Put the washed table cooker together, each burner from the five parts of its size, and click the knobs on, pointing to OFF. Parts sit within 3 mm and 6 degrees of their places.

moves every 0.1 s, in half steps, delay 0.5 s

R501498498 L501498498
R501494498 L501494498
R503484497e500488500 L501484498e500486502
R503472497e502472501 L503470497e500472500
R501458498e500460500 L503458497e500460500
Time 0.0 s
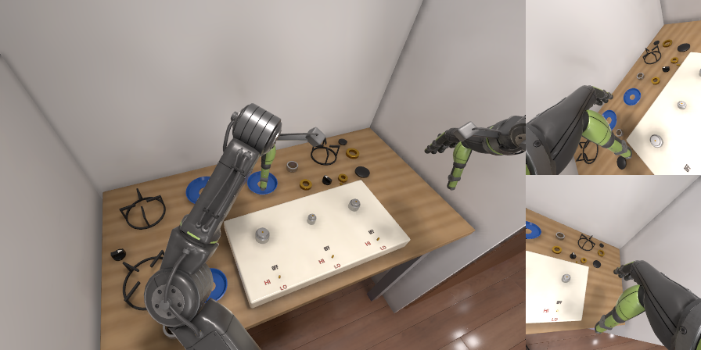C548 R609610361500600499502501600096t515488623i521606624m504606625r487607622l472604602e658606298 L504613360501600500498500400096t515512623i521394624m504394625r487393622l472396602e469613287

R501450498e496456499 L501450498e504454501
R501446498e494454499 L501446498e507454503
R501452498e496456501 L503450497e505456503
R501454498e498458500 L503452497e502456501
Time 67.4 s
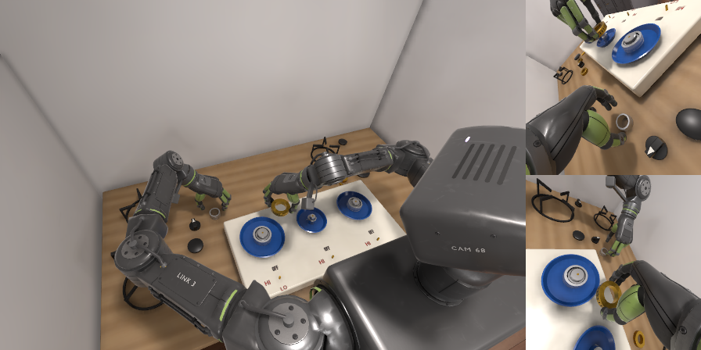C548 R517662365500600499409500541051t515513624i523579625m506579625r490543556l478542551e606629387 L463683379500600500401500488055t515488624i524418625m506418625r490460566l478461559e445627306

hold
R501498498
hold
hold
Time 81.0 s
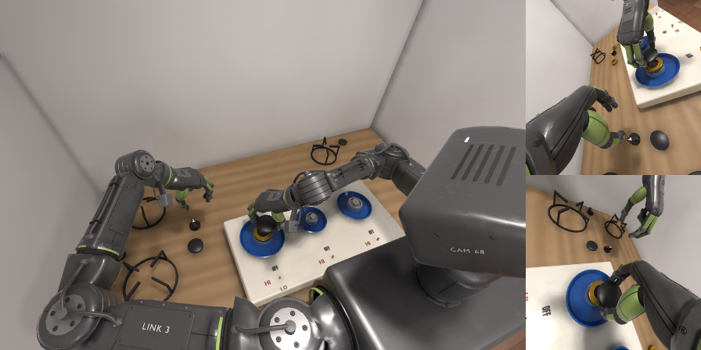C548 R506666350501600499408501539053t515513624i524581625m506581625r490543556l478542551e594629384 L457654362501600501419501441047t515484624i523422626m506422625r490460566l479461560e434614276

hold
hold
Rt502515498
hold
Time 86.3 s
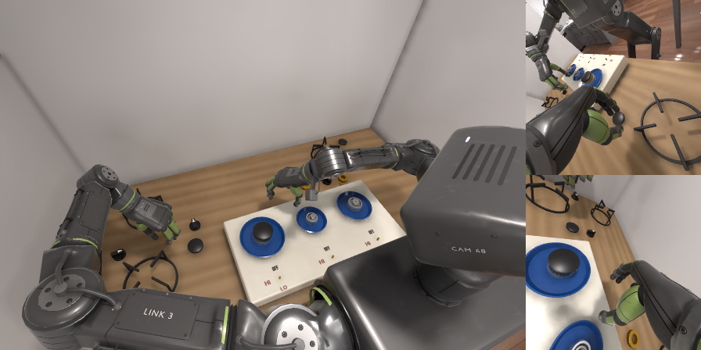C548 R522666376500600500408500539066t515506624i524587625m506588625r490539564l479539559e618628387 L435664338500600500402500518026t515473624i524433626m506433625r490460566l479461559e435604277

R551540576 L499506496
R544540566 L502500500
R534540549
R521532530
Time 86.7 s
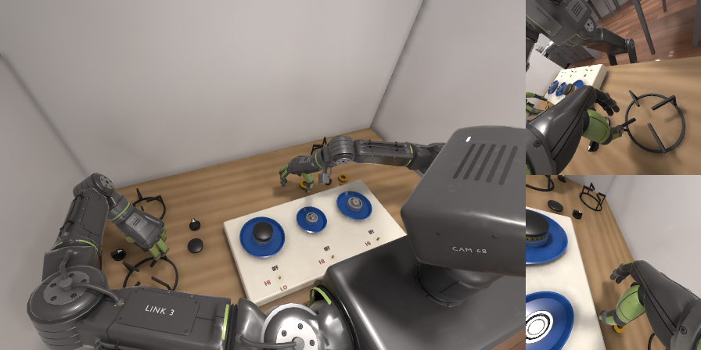C548 R533672395500600500408500539066t515506624i524587625m506588625r490540566l478539560e633629385 L429670331500600500408500538026t515474625i523433626m506432625r490460566l479461560e435605278

R511524514
R505514505
hold
hold
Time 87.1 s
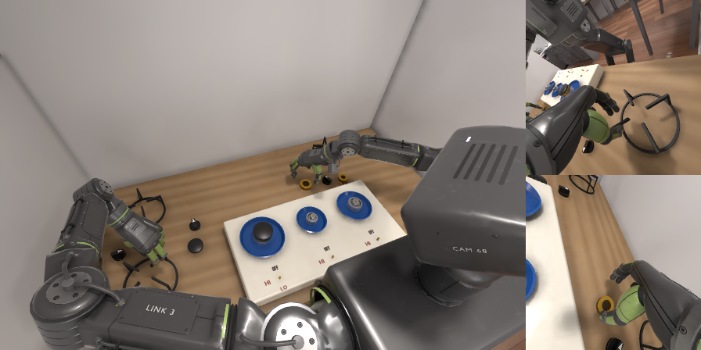C548 R544681411500600499408501539066t515506624i524587625m506588625r490540566l478539560e640632382 L428672330500600500408500539026t515474625i523433626m506432625r490460566l479461560e435606278

hold
hold
L504510499
L504524501
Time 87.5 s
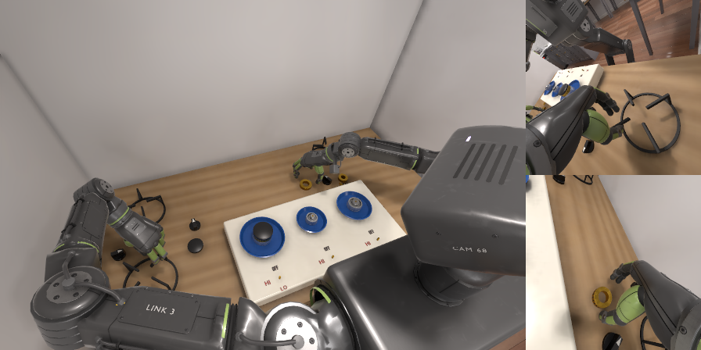C548 R547687416500600500408500539066t515506624i524587625m506588625r490540566l478539560e641634381 L428672330500600500408500539026t515474625i523433626m506432625r490460566l479461560e435606278

L504532499
R502500500 L504530499
L504520499502500501500
L504510499
hold
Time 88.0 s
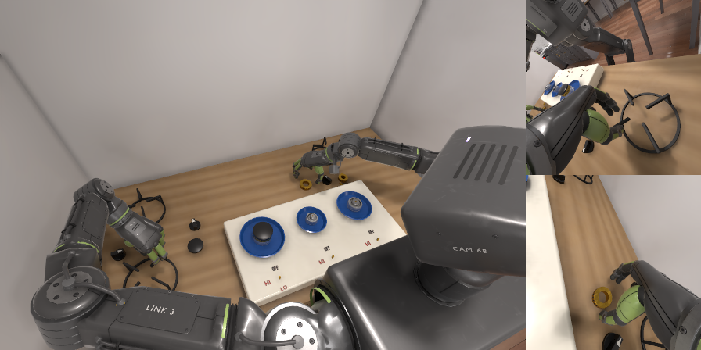C548 R547687416500600500408500540066t515506624i524587625m506588625r490540566l478539560e641634381 L428673330500600500408500539026t515474625i523433626m506432625r490460566l479461560e435606278

L501498498
Lt500494500i500506500m500505500
hold
L504498499t500494500i500507500m500505500
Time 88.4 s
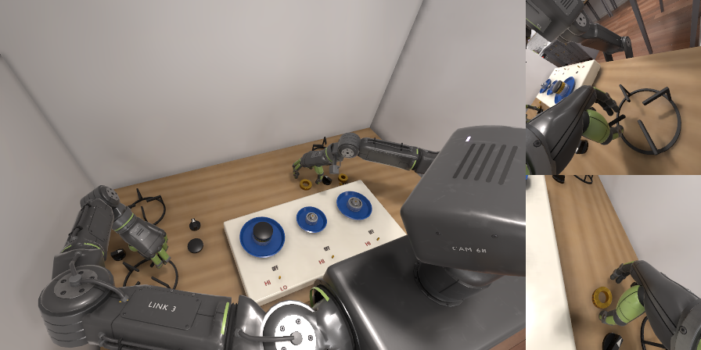C548 R546687416500600500408500540066t515506624i524587625m506588625r490540566l478539560e641634381 L428680330500600500408500539026t515474625i523433626m506432625r490460566l479461560e435608279

Lt500495500i500507500m500505500
Lt500495500i500507500m500505500
L501498498t500495500i500507499m500505500
Lt500495500i500507499m500505500
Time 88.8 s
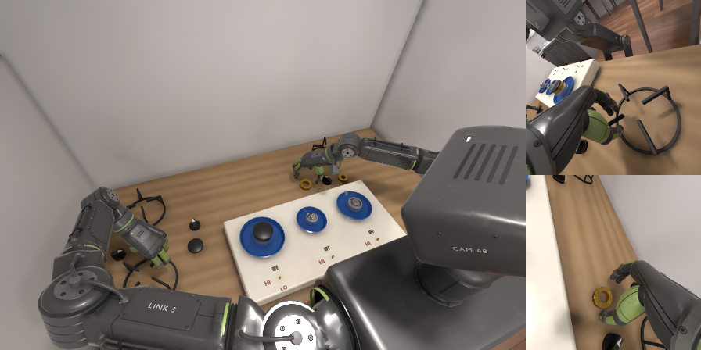C548 R546687416500600500408500540066t515506624i524587625m506588625r490540566l478539560e641634381 L428681330500600501408499539025t515473625i523434626m506433625r490460566l479461560e435609279

Lt500495500i500502499m500505500
Lt500500499m500505500
Lt500497499i499503499m500501500
Lt502479492i497512496m499508495r500499499l500500499
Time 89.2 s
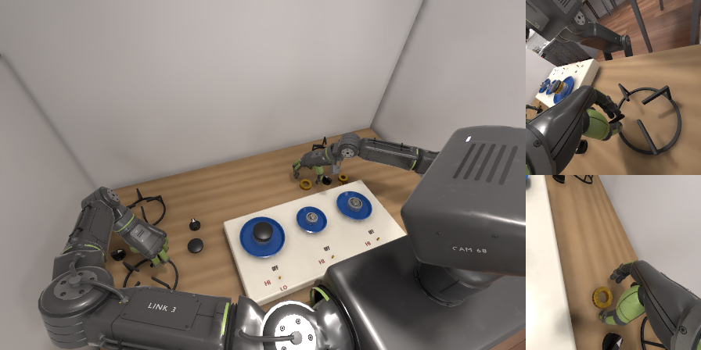C548 R546687416500600500408500540066t515506624i524587625m506588625r490540566l478539560e641634381 L428681330500600501408499539009t515466625i524443626m506440625r490460566l479461560e435609279

Lt505462481i495520491m498515490r500500497l501500497
Lt507453470i493526487m498521486
Lr500500497
Lt507454470r500500497l501500497
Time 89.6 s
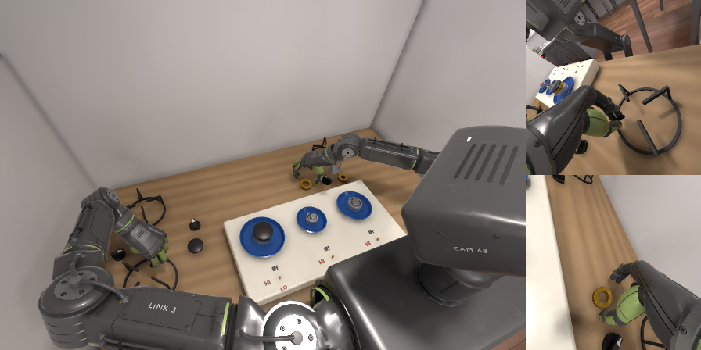C548 R547687416500600500408500540066t515506624i524587625m506588625r490540566l478539560e641634381 L428681330500600501408499539004t515463625i524445626m507445626r490460566l479461560e435609279

Li493525486r500500497
Lr500500497
Lm498521486r500500497l500500498
hold
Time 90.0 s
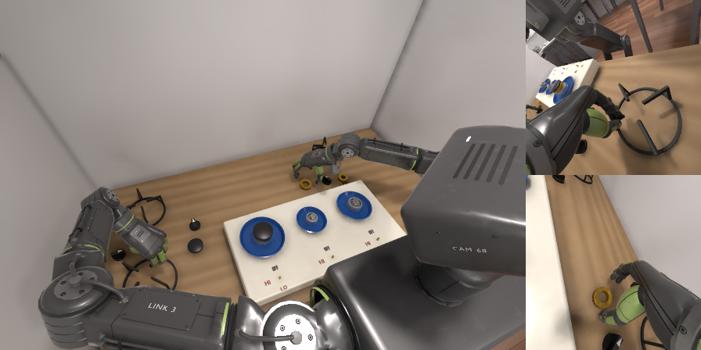C548 R546687416500600500408500540066t515506624i524587625m506588625r490540566l478539560e641634381 L428681330500600501408499539000t515461624i524447626m509447625r490460564l479461558e435609279

hold
L504480499r499499498l500499499
L509460502
L529444510500500500500e501476496
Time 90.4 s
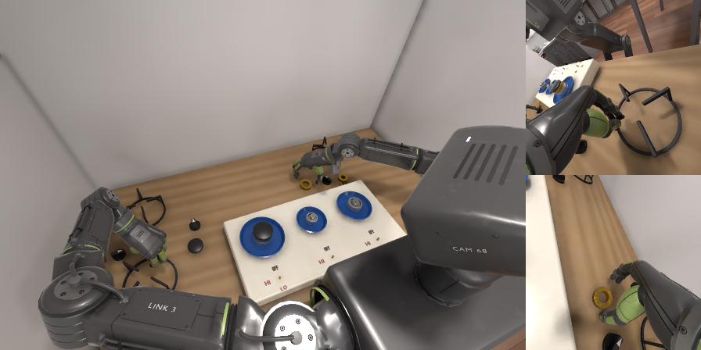C548 R546687416500600500408500540066t515506624i524587625m506588625r490540566l478539560e641634381 L428681330500600501408500539000t515461624i524447626m506446625r491460560l480461554e435609279

L551436517m498521487r500499499l500499499
L572432526498500500500
L583436530
L588444533496500499500r500498499l500499499
L590450534e507476529
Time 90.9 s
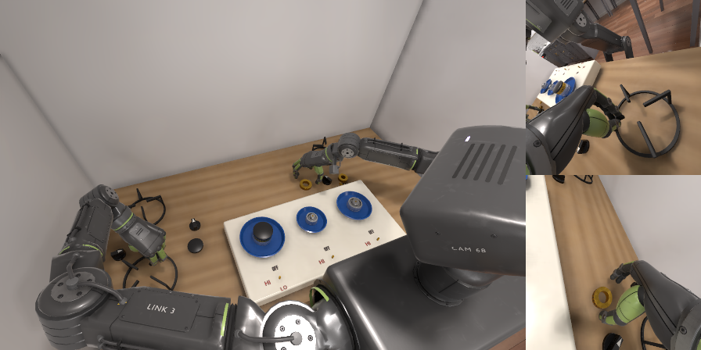C548 R546687416500600500408501540066t515506624i524587625m506588625r490540566l478539560e641634381 L428677330500600501408499539000t515461624i524447626m506447624r490460557l479460552e434608278

L590454534496498499500e509474537
L592456534496498499500e512472540
L594458533496500499500
L594462533494500499500
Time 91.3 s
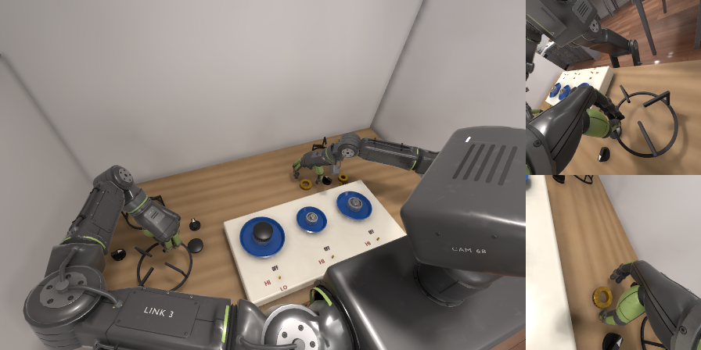C548 R547687416500600500408500540066t515506624i524587625m506588625r490540566l478539560e641634381 L442664335499600500408499539000t515461624i524447626m506447624r490459557l478459551e435603277

L597464535494498499500
L597468535e524476558
L597472535498498499500e529474561
L597478535e532480564
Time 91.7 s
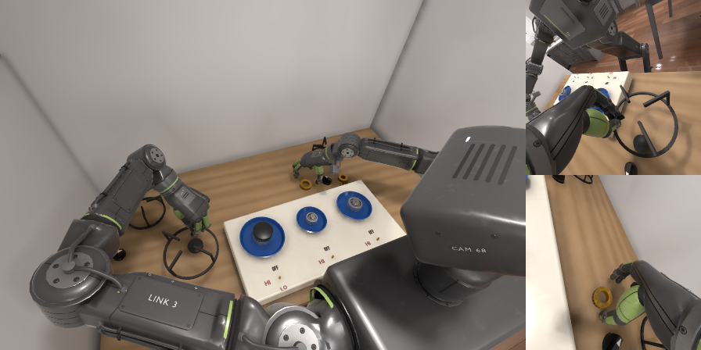C548 R546687416500600500408500540066t515506624i524587625m506588625r490540566l478539560e641634381 L459656342500600497408501539000t515461624i524447626m506447624r490457556l478458551e437597284

L597488535498500500500e534490566
L592498532498500500500e538492565
R501498498 L574512526e531502552
L551526517e524508542
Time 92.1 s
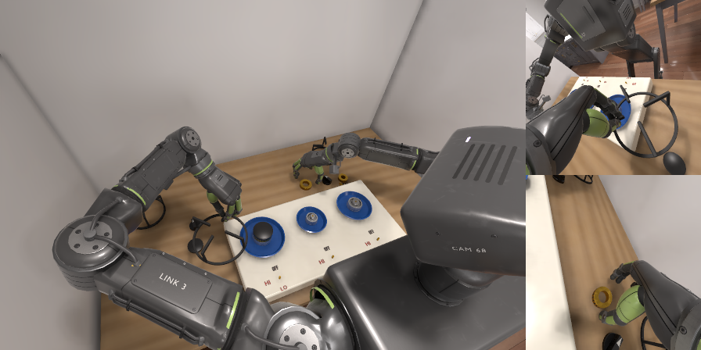C548 R546687416500600500408500540066t515506624i524587625m506588625r490540566l478539560e641634381 L482648350500600493408503538000t515461624i524447626m506447624r490457556l478458551e441593295

L527542508500500498500e513518528
L510550500e504524518
L501542496
L499528496
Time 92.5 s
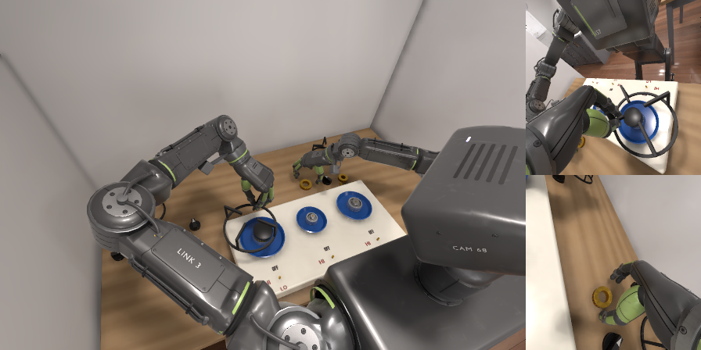C548 R547687416500600500408500540066t515506624i524587625m506588625r490540566l478539560e641634381 L500646356500600491408503538000t514461624i524447626m506447624r490457556l478458551e448590308

L500512498
L500502498
hold
hold
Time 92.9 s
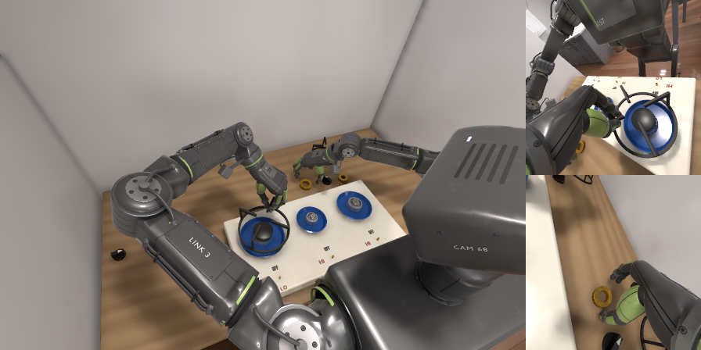C548 R547687416500600500408500540066t515506624i524587625m506588625r490540566l478539560e641634381 L510654360501600490407504538000t514461624i524447626m506447624r490457556l478458551e451593314

Li493526486m498520488
L500496498498500500500
L499496496
hold
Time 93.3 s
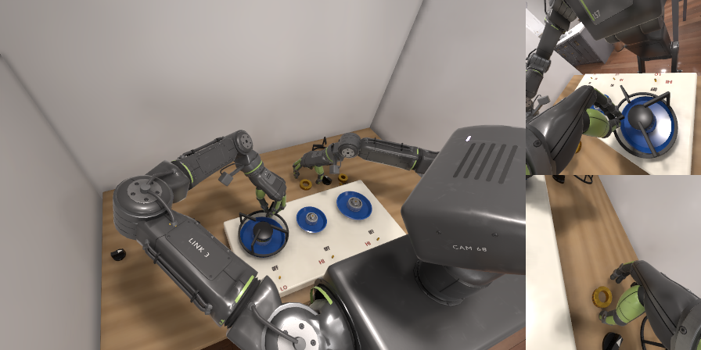C548 R547687416500600500408500540066t515506624i524587625m506588625r490540566l478539560e641634381 L509659360501600491407504538000t514461624i524447626m506447624r490457556l478458551e451595315

hold
L500496498
hold
L500498498499498502500
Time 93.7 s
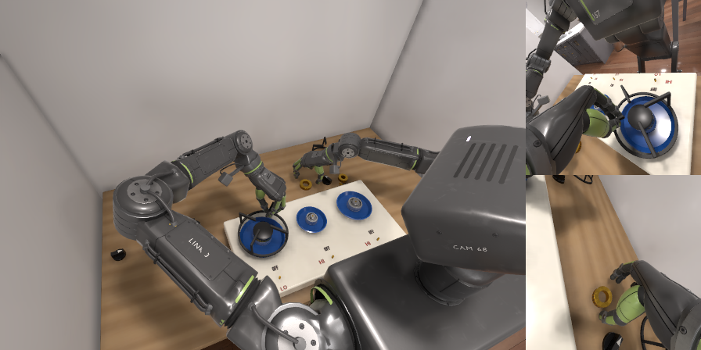C548 R547687416500600500408500540066t515506624i524587625m506588625r490540566l478539560e641634381 L509659360501600490407504538000t515461624i524447626m507446624r490457556l478458551e451595315

L501500498495494505500
L504506499494490508500
L504520499495492505500
L501532498
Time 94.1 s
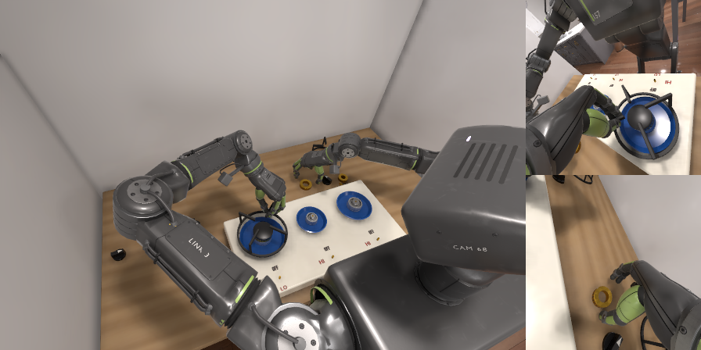C548 R547687416500600500408500540066t515506624i524587625m506588625r490540566l478539560e641634381 L509659360501599490407505538000t514461624i524448626m507446624r490457556l478458551e450595315

L500526498e504510507
L500514498
hold
hold
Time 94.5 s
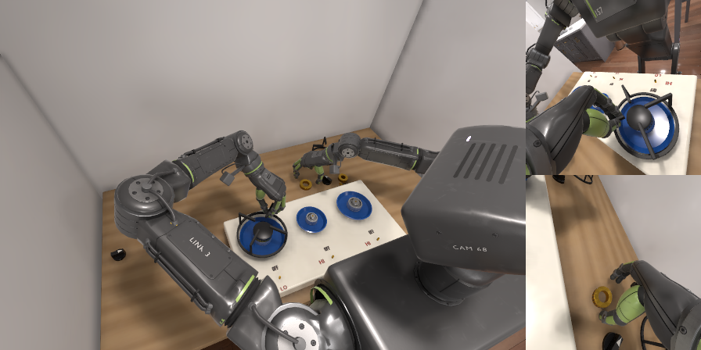C548 R547687416500600500408500540066t515506624i524587625m506588625r490540566l478539560e641634381 L509660360499599488406503535000t514461624i524448626m507446624r490457556l478458551e451595315

hold
hold
hold
R500512498 L500500498t504474489i496513494m498511495
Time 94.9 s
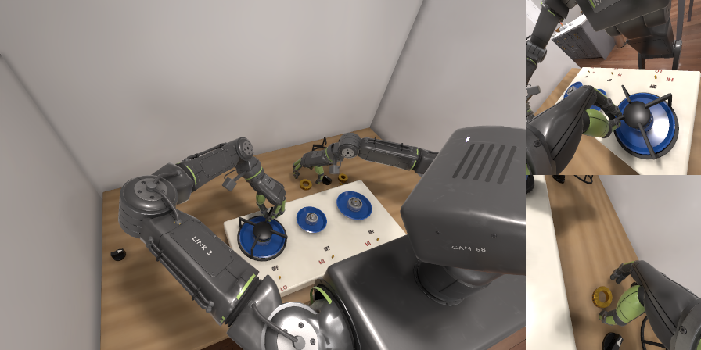C548 R547687416500600500408500540066t515506624i524587625m506588625r490540566l478539560e641634381 L509666360498599487405502532000t514461624i524448626m507446624r490457556l478458551e452597317

R499524496498500500500 Lt499500500i500501500m500501500
R499530496e494508499 Lt500502500i500498500m500498500
R500526498t500506500i500494500m500494500 Lt500504500i501496500m501496500
R500518500t500512500i500488500m500488500 Lt501509499i500488499m501490499r500501502l500501501
R500512498t500512500i500488500m500488500 Lt501509499i500487499m500490500r500503503l501503503
